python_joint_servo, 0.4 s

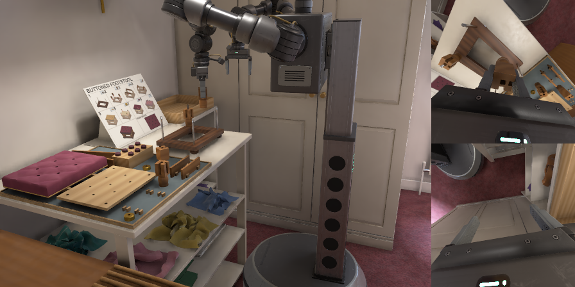R joints 127 57 -126 122 -77 14 -119, 429 -401 253, 0 -1 -100, 100 -1 0, 110. L joints 112 9 -108 113 -68 15 36, 444 66 235, 0 1 -100, -39 92 1, 36. Torso joints 776. Base. Camera -171 1551 575, 34 -88 -33, -94 -35 -3
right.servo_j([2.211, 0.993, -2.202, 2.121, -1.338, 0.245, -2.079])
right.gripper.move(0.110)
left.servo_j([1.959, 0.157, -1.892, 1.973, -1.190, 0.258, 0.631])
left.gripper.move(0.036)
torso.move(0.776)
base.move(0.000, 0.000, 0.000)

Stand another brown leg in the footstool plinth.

right.servo_j([2.212, 0.994, -2.203, 2.121, -1.338, 0.245, -2.081])
left.servo_j([1.981, -0.040, -1.859, 1.850, -1.168, 0.316, 0.418])
left.gripper.move(0.026)
